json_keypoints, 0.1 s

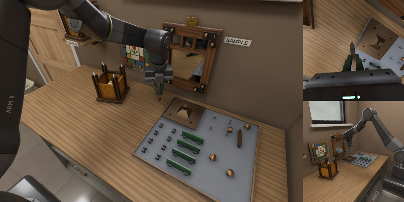R 670 -90 170, 3 1 -100, 54 -84 1, 12. Base. Camera 186 -351 596, 64 40 -66, 51 -86 -3
{"arm": {"points": [666.5, -90.5, 290.3, 661.5, -76.5, 170.2, 678.8, -103.2, 170.6]}, "base": [0.0, 0.0, 0.000]}

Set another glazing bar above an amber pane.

{"arm": {"points": [677.2, -29.0, 307.4, 676.6, -18.5, 187.5, 686.2, -36.1, 187.6]}}
